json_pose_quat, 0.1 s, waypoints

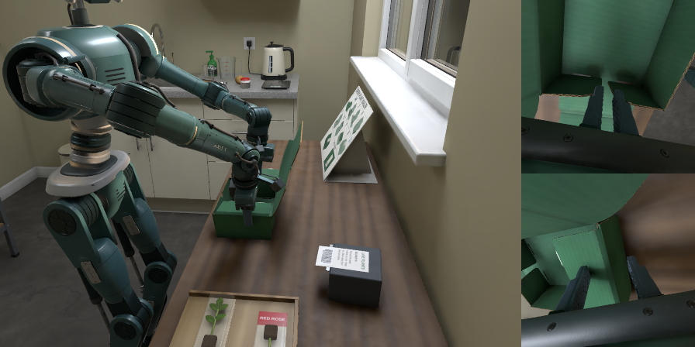R 472 -111 83, 0 33 -94, 0 -94 -33, 52. L 452 121 79, -9 0 -100, -100 1 9, 14. Base. Camera 619 -1022 618, -12 90 -41, 99 12 -2
{"right": {"position": [0.472, -0.111, 0.083], "rotation": [0.166, -0.986, 0.002, 0.000], "gripper": 0.052}, "left": {"position": [0.452, 0.121, 0.079], "rotation": [0.032, 0.701, -0.711, -0.033], "gripper": 0.014}, "base": [0.000, 0.000, 0.000]}

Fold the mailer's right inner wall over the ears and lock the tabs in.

{"right": {"position": [0.472, -0.106, 0.075], "rotation": [0.118, -0.993, 0.002, 0.001]}, "left": {"position": [0.450, 0.122, 0.074], "rotation": [0.031, 0.702, -0.711, -0.034], "gripper": 0.015}, "base": [0.000, 0.001, 0.000]}
